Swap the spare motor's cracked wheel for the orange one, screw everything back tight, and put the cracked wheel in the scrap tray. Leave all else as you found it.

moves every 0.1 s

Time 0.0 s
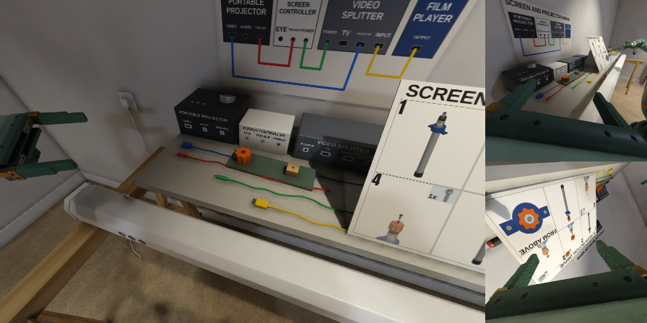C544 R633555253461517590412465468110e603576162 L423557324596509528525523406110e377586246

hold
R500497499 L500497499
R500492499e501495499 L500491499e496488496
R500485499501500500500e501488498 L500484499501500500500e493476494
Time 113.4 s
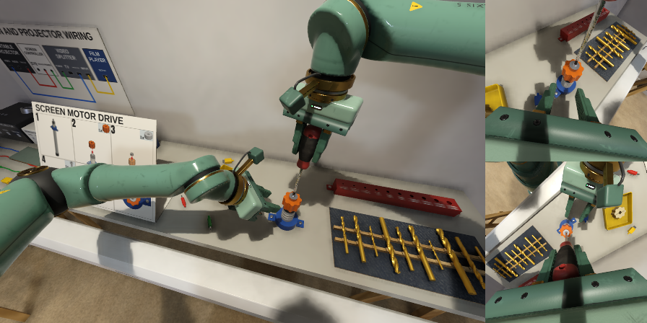C544 R534566322500600500428500570032e595515284 L520603318567570524534500406038e411570303

R500502500500554499500
R500502500500553499500
R500502500500553499500
R500501500500550499500
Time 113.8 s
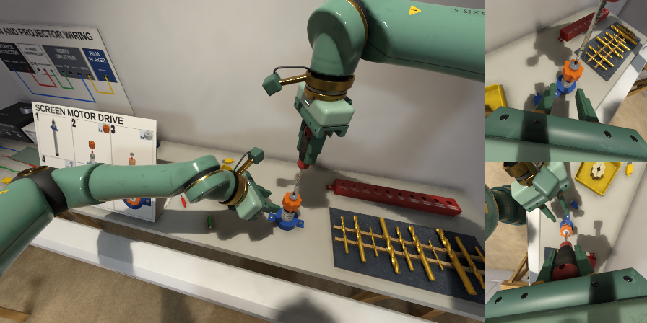C544 R533566322500600500499500600032e595518285 L520603318567570524534500406038e411570303

R500497500500525500500
R501493500500496500500
R500493499500471500500
R500497498501454500500
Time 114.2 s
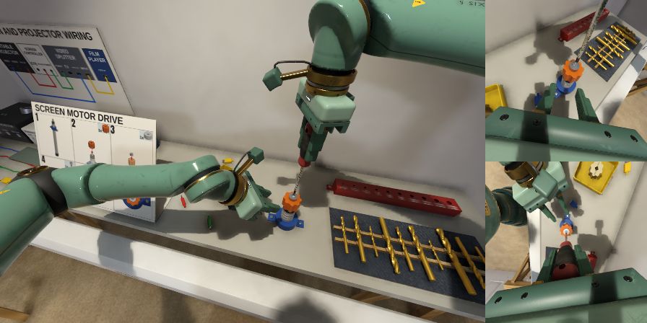C544 R534564322500600500492500600032e595517285 L520603317567570524534500406038e411570303

R500499499501446501500
R500499500500445501500
R500499500500445501500
R500500499500444500500
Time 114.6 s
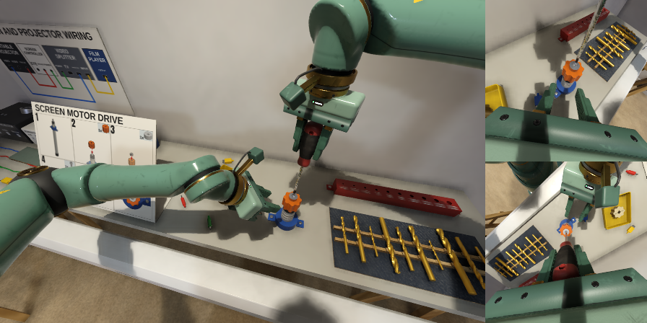C544 R534564322500600500415500553032e594514284 L520604317567570524534500406038e411570303

R500499499501444501500
R500500499500445501500
R501500499500445501500
R500499500501445501500
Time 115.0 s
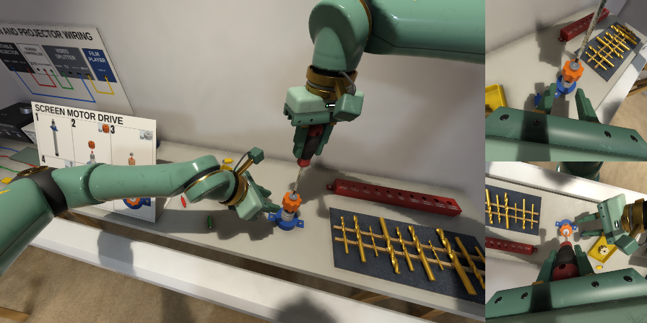C544 R534564322500600500404500473032e594512283 L520604317567570524534500406038e411570303

R500499500501445501500
R500499500500445500500
R500499499500445500500
R500499499500445501500
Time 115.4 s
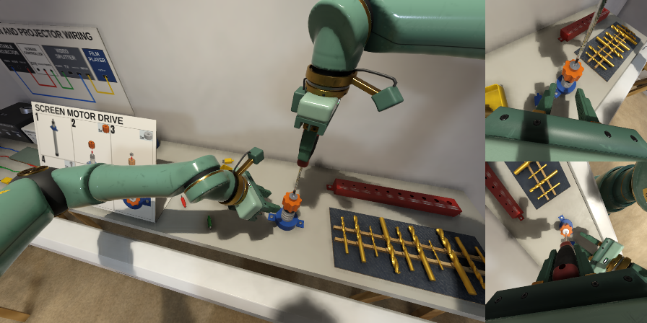C544 R534564322500600500455500411032e594510282 L520604317567570524534500406038e411570303

R501500500500445501500
R501500500500444501500
R500499500500445501500
R499499500500445501500
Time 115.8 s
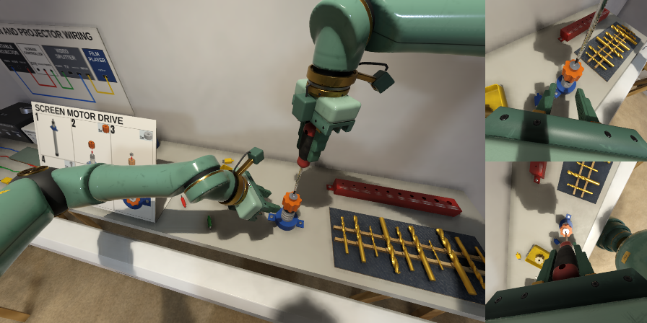C544 R534564322500600500536500407032e594508281 L520604317567570524534500406038e411570303

R499499500500445501500
R500499499501445501500
R500500499501445501500
R500500499500449500500
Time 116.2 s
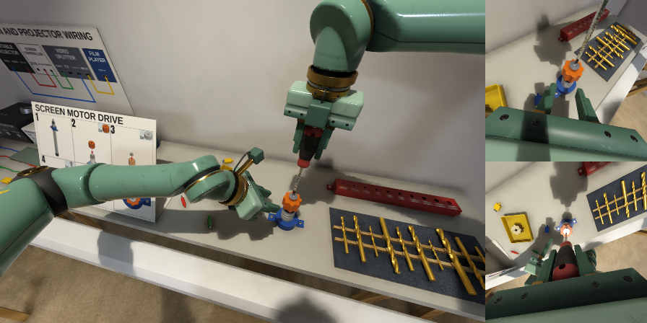C544 R534564322500600500593500463032e593507281 L520604317567570524534500406038e411570303

R500499500500468500500
R499499500500489500500
hold
R500499499
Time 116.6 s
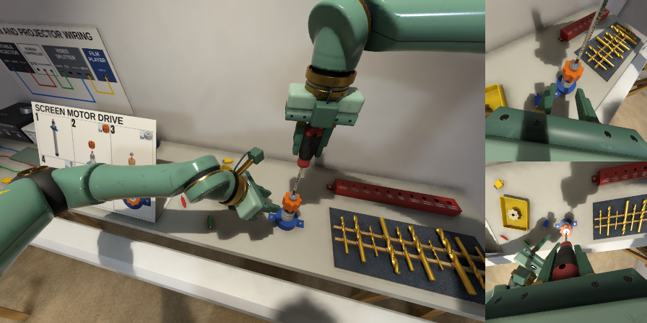C544 R534564322500600500598500481032e593507281 L520604317567570524534500406038e411570303

R500500499500499500500
R500503499500494500500
R500507499500493500500
R501505499500514500500
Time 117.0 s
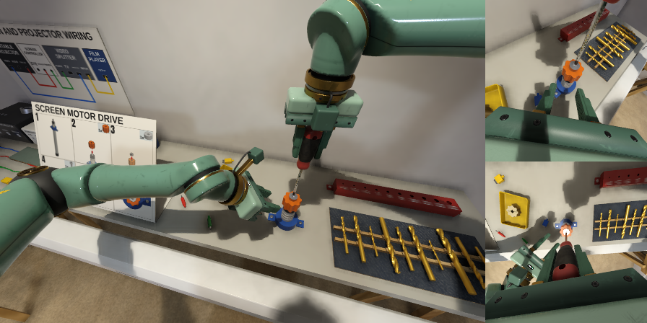C544 R534566322500600500599500485032e593508281 L520604317567570524534500406038e411570303

R501502499500539500500
R500502499500551499500
R500502500499553499500
R500502500499554499500
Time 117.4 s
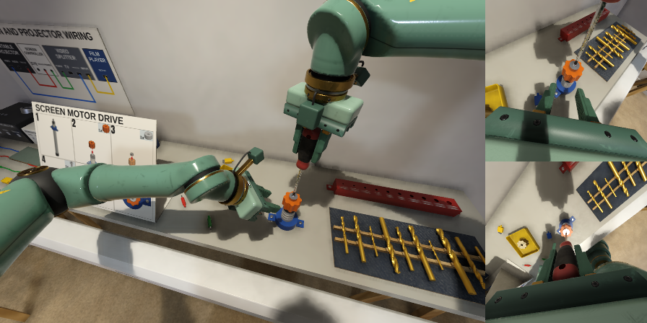C544 R534566323500600500563500422032e593509282 L520604318567570524534500406038e411570303

R501502499500555500500
R501502499500554500500
R500502499500554499500
R500502499500554499500
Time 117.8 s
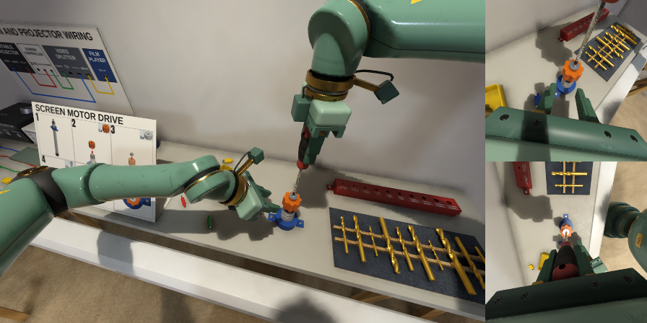C544 R534566322500600500487500401032e594510282 L520604317567570524534500406038e411570303

R500502499500554499500
R500502499500554500500
R500502500500555500500
R500502500500554499500
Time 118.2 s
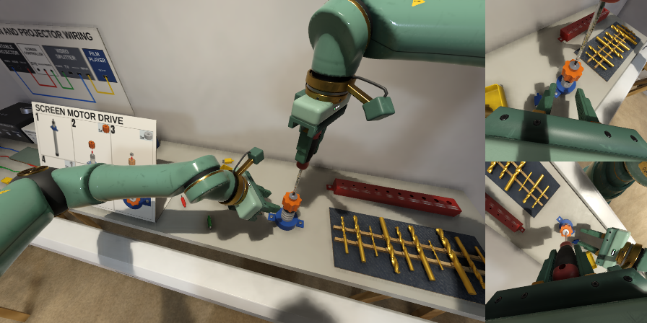C544 R534566322500600500420500440032e594512283 L520604318567570524534500406038e411570303

R500502500500555499500
R500502500500554499500
R500502500500554499500
R500502500500554499500
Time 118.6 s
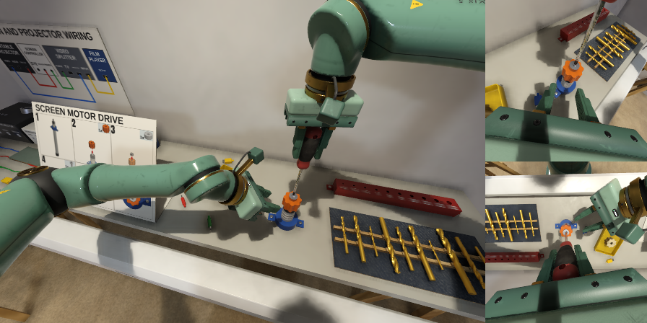C544 R534566322500600500401500516032e595514283 L520603318567570524534500406038e411570303

R500502500500555499500
R500502500500554499500
R500502500500554499500
R500502500500554499500e502511503
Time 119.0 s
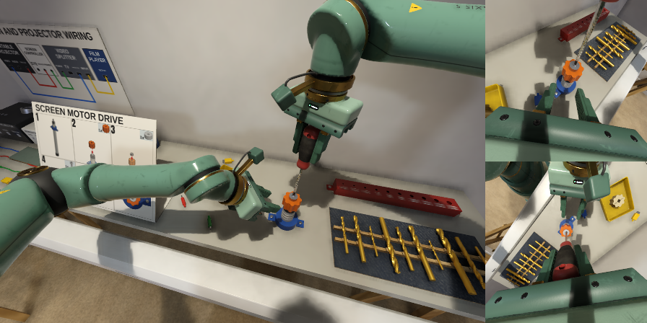C544 R534566322500600500443500582032e595516284 L520604318567570524534500406038e411570303

R500502500500554499500
R501502500500555499500
R501501500500549500500
R500497500500525500500
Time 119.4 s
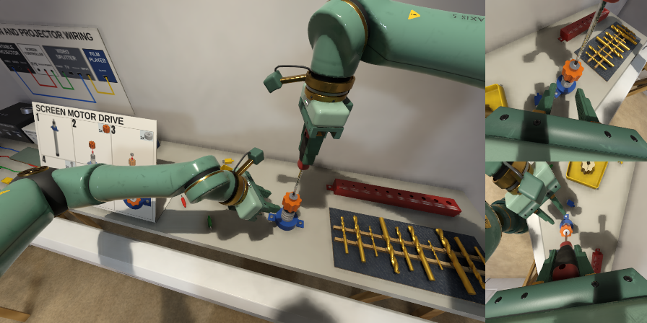C544 R534566322500600500511500599032e595520285 L520604318567570524534500406038e411570303

R500493499500496500500
R500493499501471500500
R500497499501454500500
R500500499500447500500
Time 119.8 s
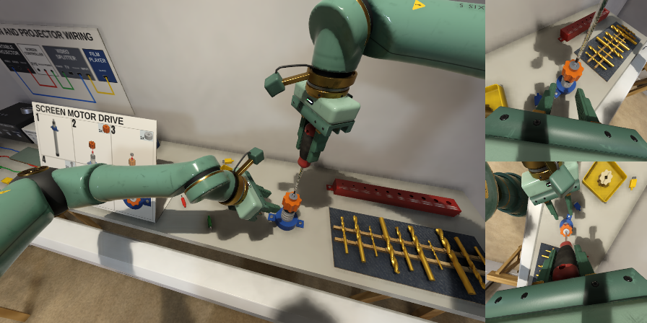C544 R534564322500600500463500593032e595517285 L520604318567570524534500406038e411570303

R500499500500445501500
R500499499500444501500
R500499499501445501500
R500500499501445500500
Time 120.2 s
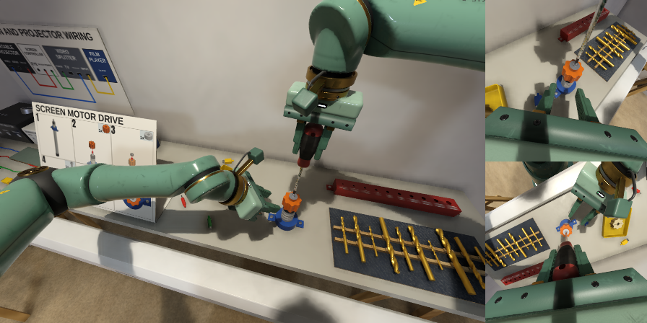C544 R534564322500600500406500535032e595515284 L520604318567570524534500406038e411570303

R500499500500445500500
R500499500500445501500
R500500499500445501500
R501500499500444501500
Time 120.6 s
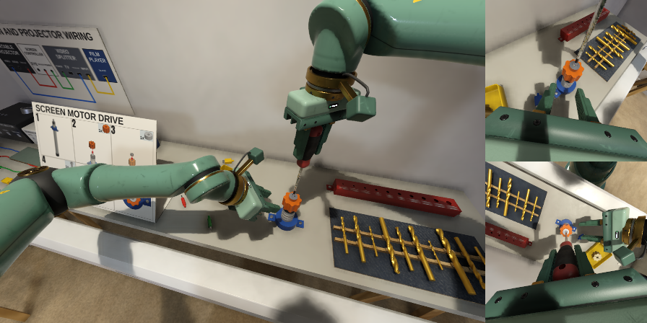C544 R534565322500600500411500454032e594512283 L520604318567570524534500406038e411570303

R501499499500445501500
R500499500501445501500
R500499500501445501500
R500499500500445500500
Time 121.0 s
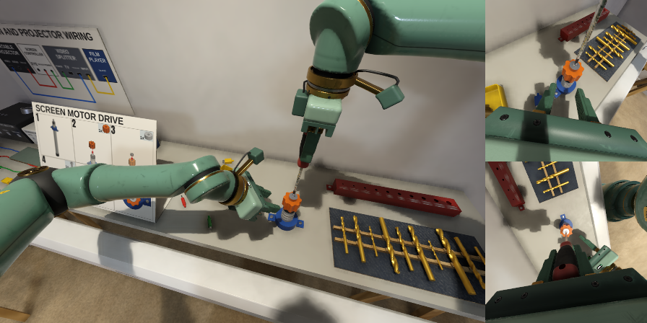C544 R534564322500600500474500403032e594510282 L520604318567570524534500406038e411570303

R500499500500445500500
R500500500500445501500
R500500499500445501500
R500499499500445501500
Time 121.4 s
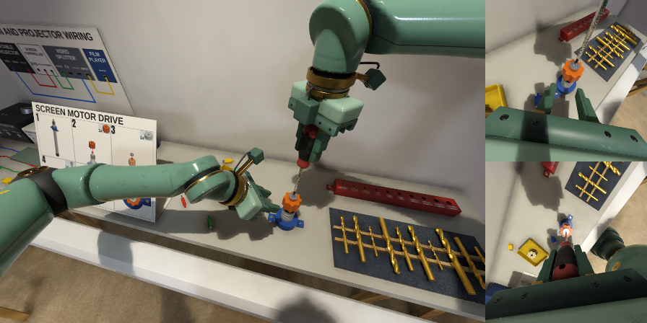C544 R534565322500600500554500416032e594509282 L520604318567570524534500406038e411570303

R499499500500445500500
R499499500500445500500
R500499499500449501500
R500499499500468501500
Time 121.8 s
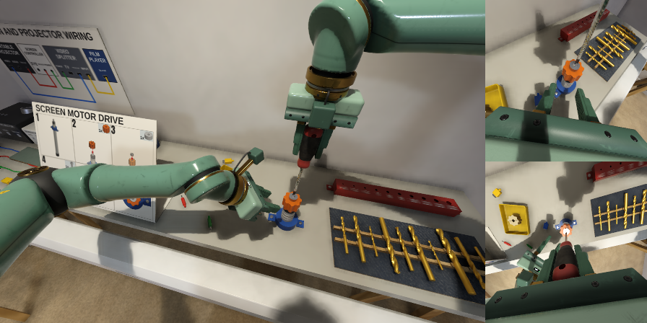C544 R534565322500600500596500471032e593507281 L520604318567570524534500406038e411570303

R500500500500488500500
hold
R500499499
R500500499500499500500
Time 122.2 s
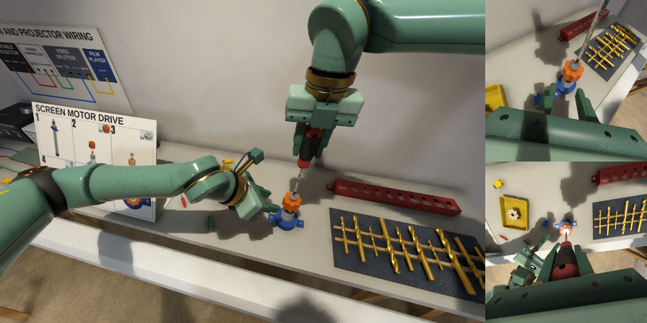C544 R534565322500600500598500481032e593507281 L520604318567570524534500406038e411570303

R500503499501494500500
R500506499501493500500
R500505499500514500500
R500502500500539500500
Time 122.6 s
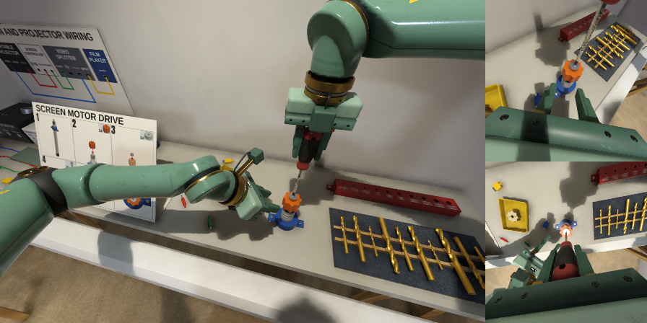C544 R534566323500600501596500471032e593508282 L520604318567570524534500406038e411570303

R500502500499552500500
R500502500499554500500
R500502499500554499500
R500502499500554499500
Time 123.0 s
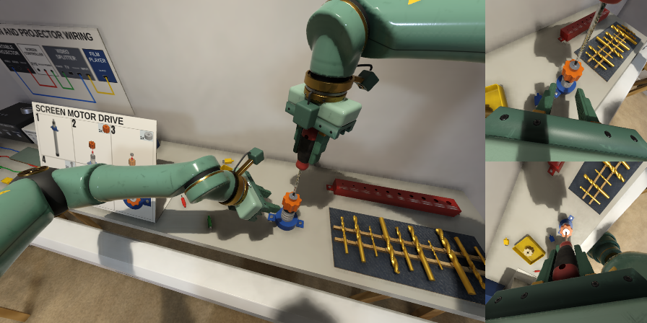C544 R534566323501600500546500411032e593509282 L520604318567570524534500406038e411570303

R500502499500554500500
R501502499500555500500
R500502500500554500500
R500502500500554500500
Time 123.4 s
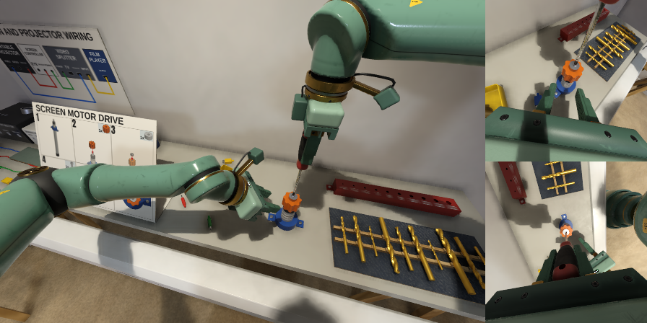C544 R534566323500600500468500405032e594511283 L520604318567570524534500406038e411570303

R500502500500554499500
R500502500500555499500
R500502500500554499500
R500502499500554500500
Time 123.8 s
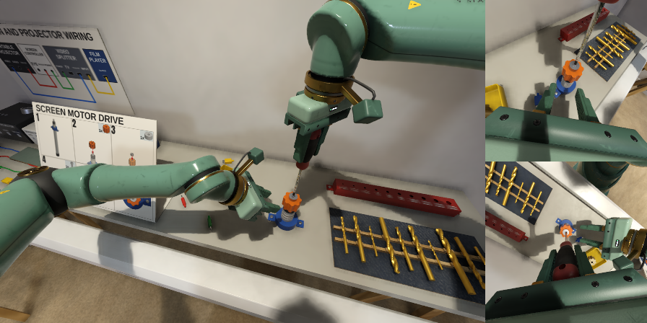C544 R534566322500600500409500458032e594513283 L520604318567570524534500406038e411570303

R500502499500554500500
R500502500500554499500
R500502500500554499500
R500502500500554499500
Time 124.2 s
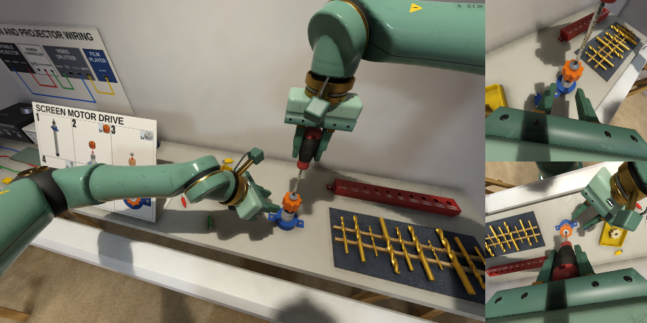C544 R534566322500600500403500526032e595515284 L520604318567570524534500406038e411570303

R500502500500554499500
R500502500500554499500
R500502500500554499500
R500502500500554499500e502512503
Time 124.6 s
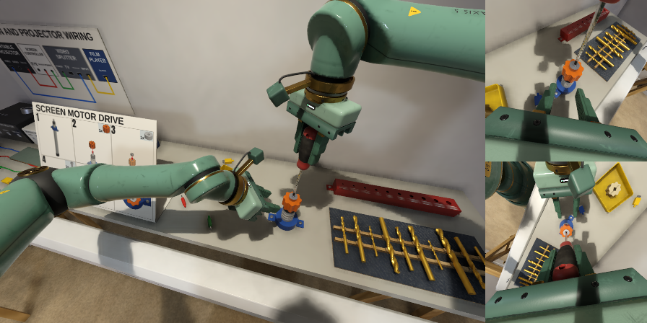C544 R534566322500600500461500592032e595517285 L520604318567570524534500406038e411570303

R500502500500554499500
R500501500500549499500
R501497500500525500500
R501493499500497500500
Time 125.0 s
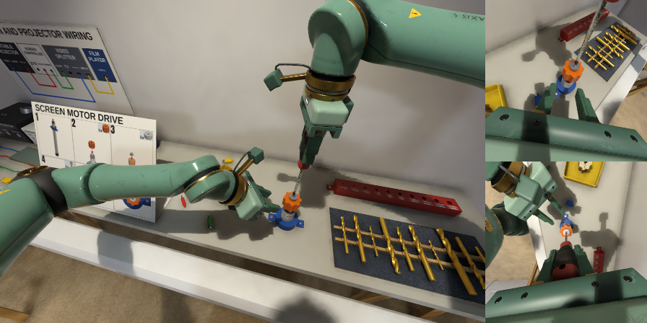C544 R534565322500600500511500599032e595520285 L520603317567570524534500406038e411570303

R500493499500470500500
R499497499501453500500
R500499500501446501500
R501500499500445501500
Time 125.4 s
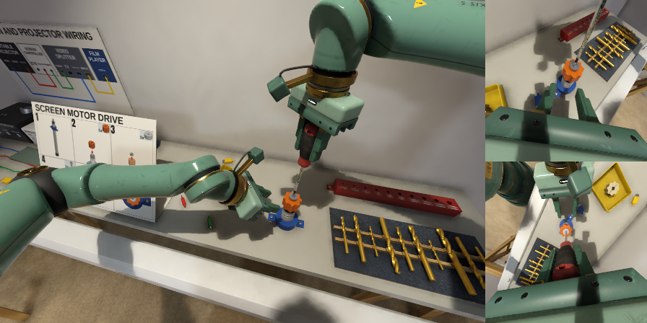C544 R534564322500600500444500583032e595517284 L520603317567570524534500406038e411570303

R500500499500445501500
R500499500501445501500
R500499500501445500500
R500499499500445500500
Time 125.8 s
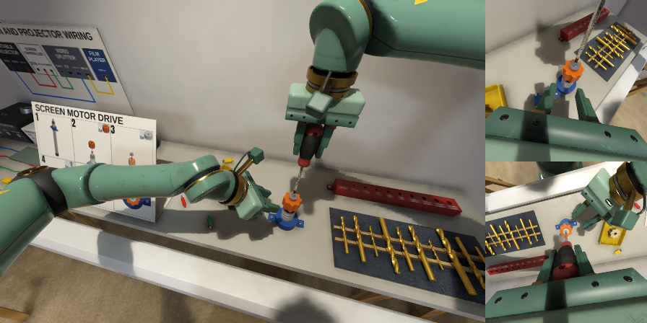C544 R534564322500600500401500515032e595514283 L520603317567570524534500406038e411570303

R500499499500445501500
R500500500500445501500
R500500500500444501500
R500499499501445501500
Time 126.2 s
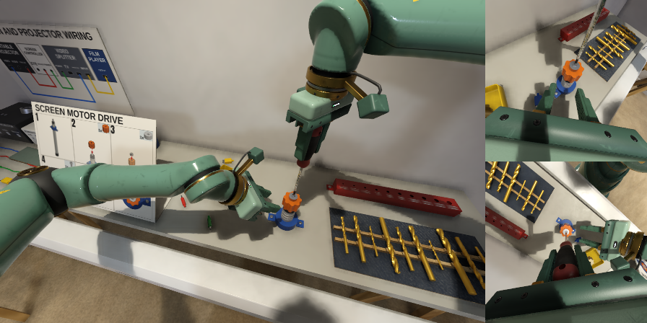C544 R534564322500600500423500437032e594512283 L520604317567570524534500406038e411570303

R500499499501445501500
R500499499500445500500
R500499500500445500500
R499499500500444501500
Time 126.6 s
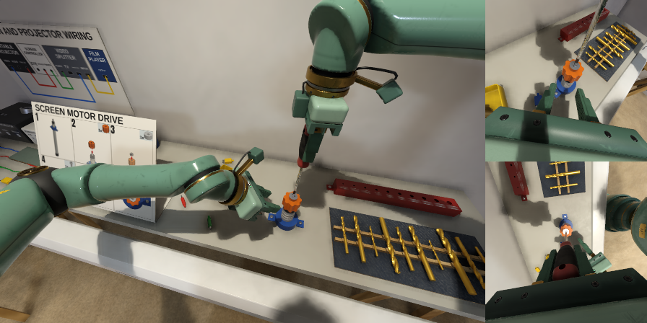C544 R534564322500600500495500400032e594510282 L520604317567570524534500406038e411570303

R500500500500444501500
R500500499500445501500
R500499499500445501500
R500499500501444501500
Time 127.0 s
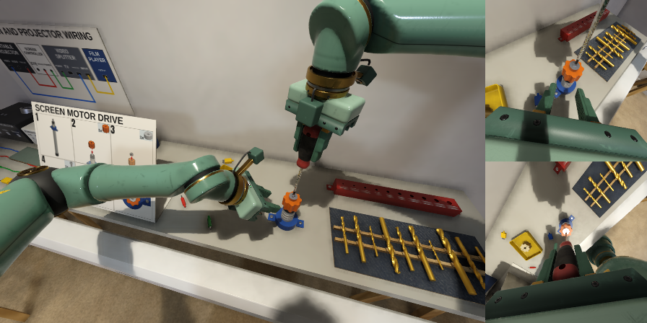C544 R534564322500600500571500429032e594508281 L520604317567570524534500406038e411570303

R500499500501445500500
R500499499500449500500
R499499499500468500500
hold
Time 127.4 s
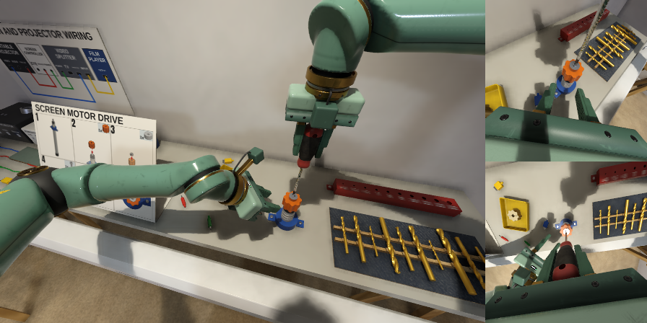C544 R534564322500600500598500480032e593507281 L520603317567570524534500406038e411570303

hold
R500500499500500500500
R500500499500499500500
R500503500500494500500
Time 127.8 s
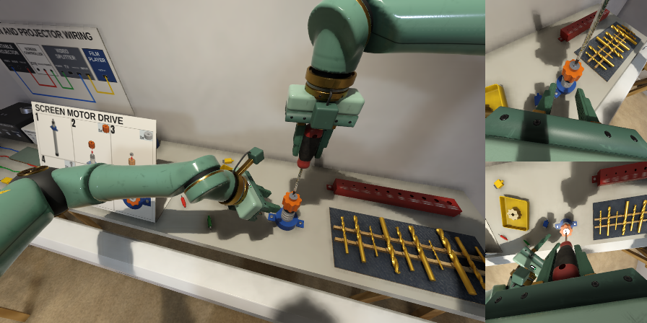C544 R534565322500600500598500482032e593507281 L520604317567570524534500406038e411570303

R500506500500493500500
R500505499500514500500
R500502499500539500500
R500502500500551500500
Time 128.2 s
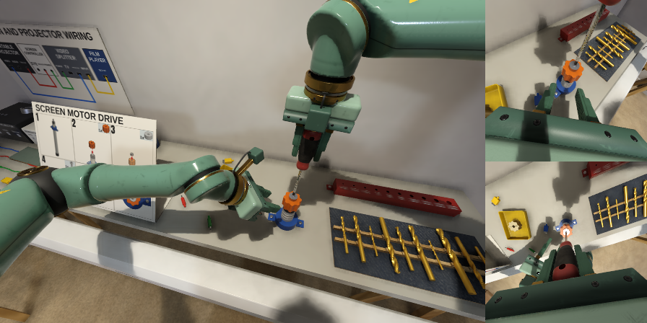C544 R534566322500600501588500453032e593508282 L520604318567570524534500406038e411570303

R500502500499554500500
R500502500499554500500
R500502499500554500500
R500502499500554500500
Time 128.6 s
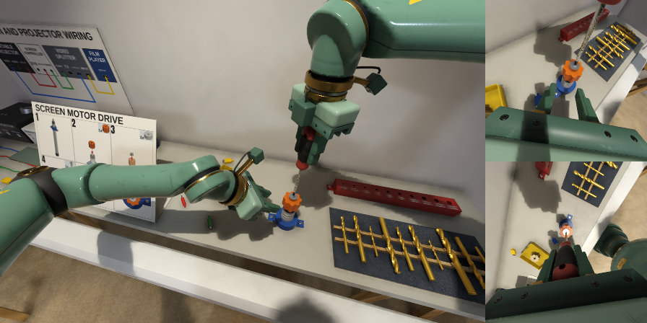C544 R534566322500600500527500404032e594510282 L520604318567570524534500406038e411570303

R500502500500555500500
R500502500500554500500
R500502500500554500500
R500502500500554500500
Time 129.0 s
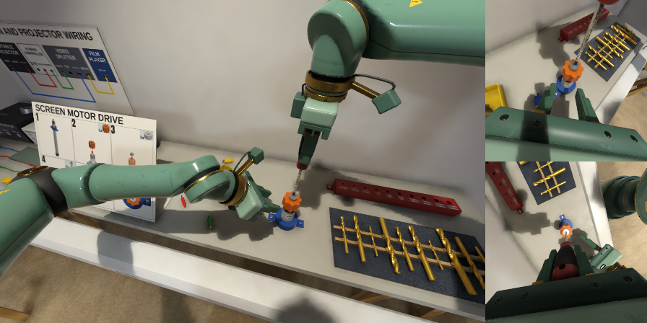C544 R534566322500600500449500414032e594511283 L520603318567570524534500406038e411570303

R500502500500554499500
R500502500500554499500
R500502499500555499500
R500502499500554500500
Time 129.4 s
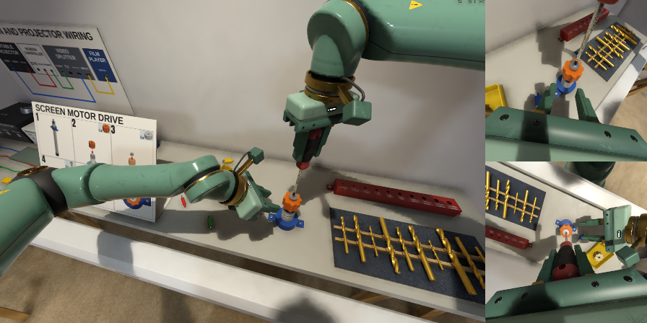C544 R534566322500600500406500466032e595513283 L520603318567570524534500406038e411570303

R500502500500555500500
R500502500500555499500
R500502500500554499500
R500502500500553499500
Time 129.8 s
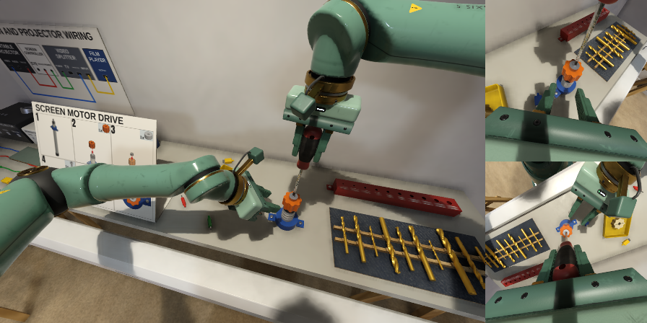C544 R534566322500600500415500553032e595515284 L520603318567570524534500406038e411570303

R500502500500554499500
R500502500500555499500
R500502500500554499500
R500502500500555499500e502512503
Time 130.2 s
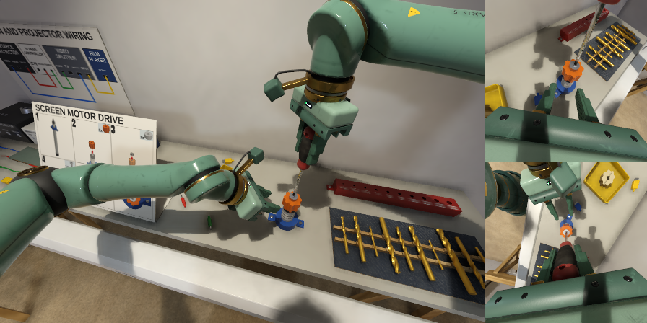C544 R534566322500600500480500598032e595518285 L520603318567570524534500406038e411570303

R501501500500549500500
R501497500500525500500
R500493499500496500500
R500493499501470500500
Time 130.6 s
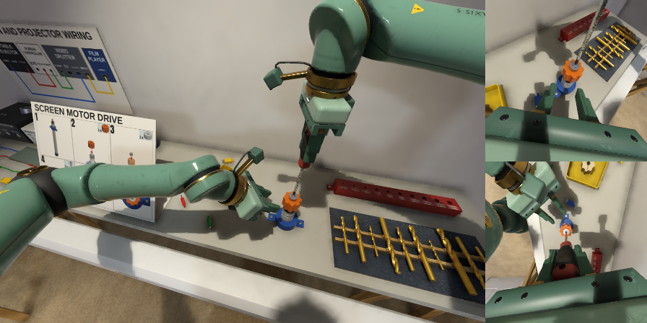C544 R534564322500600500500500600032e595520285 L520603317567570524534500406038e411570303

R500497499501453500500
R500499500500447500500
R500499500500445501500
R500499499500445501500
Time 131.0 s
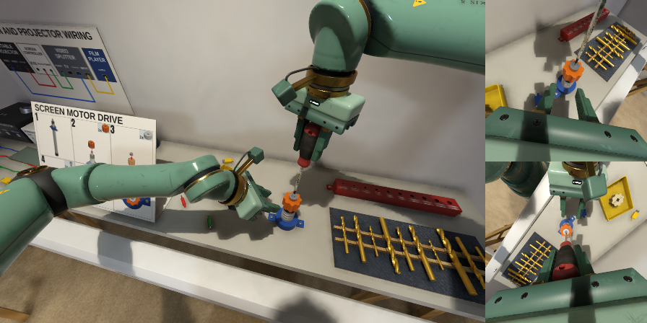C544 R534564322500600500429500570032e595516284 L520603317567570524534500406038e411570303

R500499499501444501500
R500500499500445501500
R500500500500444501500
R500499500501444501500
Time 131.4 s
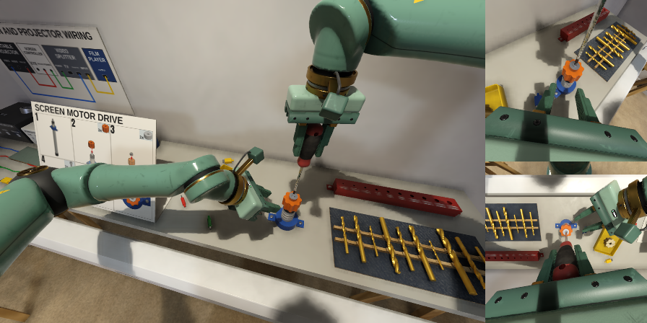C544 R534564322500600500400500494032e595513283 L520603317567570524534500406038e411570303

R500499499501445501500
R500499499500445500500
R500500500500444500500
R499500500500445501500
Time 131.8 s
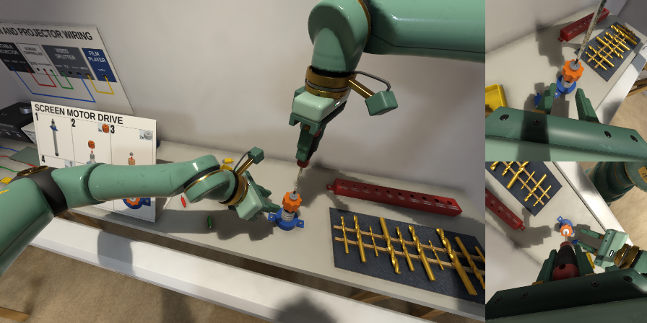C544 R534564322500600500438500422032e594511283 L520603317567570524534500406038e411570303

R500499500500445501500
R500499499500445501500
R500499499501444501500
R500500500501444501500
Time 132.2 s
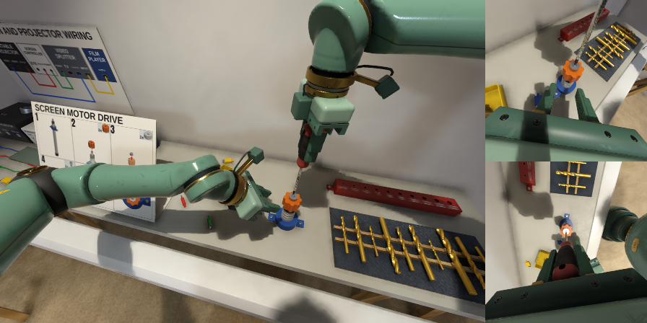C544 R534564322500600501515501401032e594509282 L520603317567570524534500406038e411570303

R500499500500444501500
R500499499500444501500
R500499499500444500500
R500499499500445500500
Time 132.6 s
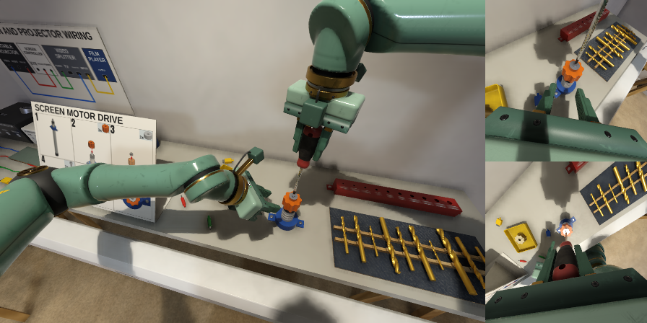C544 R534564322500600500578500437032e593508281 L520603317567570524534500406038e411570303

R500499499500449501500
R500500500500467501500
R500500500
hold
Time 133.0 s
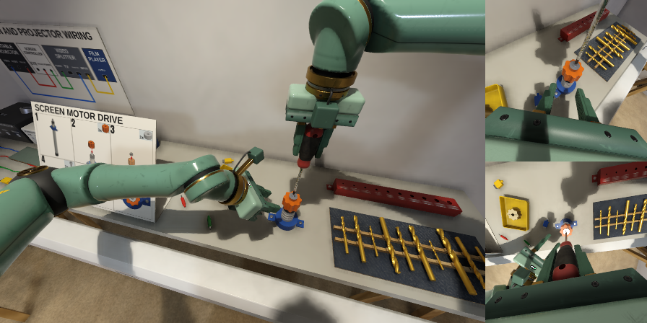C544 R534564322500600500598500481032e593507281 L520603317567570524534500406038e411570303

hold
hold
R500503499500493500500
R500506499500492500500
R500505499500514499500
